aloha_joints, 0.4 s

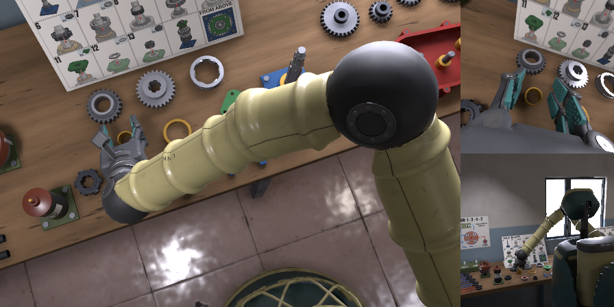R joints 129 -8 52 110 -111 -58 -55, 685 225 808, 71 0 -71, 1 -100 1, 54. Torso joints 455. Base. Camera 377 84 1822, 19 -6 -98, -32 -95 0
[2.247, -0.138, 0.912, 1.916, -1.935, -1.016, -0.955, 0.48, 0.455, 0.000, 0.000, 0.000]

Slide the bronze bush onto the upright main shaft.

[2.219, -0.153, 0.892, 1.914, -1.972, -1.015, -0.920, 0.48, 0.455, 0.000, 0.000, 0.000]
